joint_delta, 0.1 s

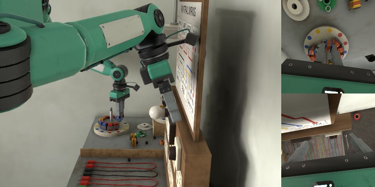R joints 70 54 -73 118 -118 86 -118, 573 -246 410, 35 0 -94, 0 -100 0, 110. L joints -13 57 -12 100 52 -73 -16, 385 508 106, 0 0 -100, -51 -86 0, 17. Torso joints 895. Base. Camera 502 -928 653, -1 96 -30, 100 1 1

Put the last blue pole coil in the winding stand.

L508547469451555555259490 B500500500
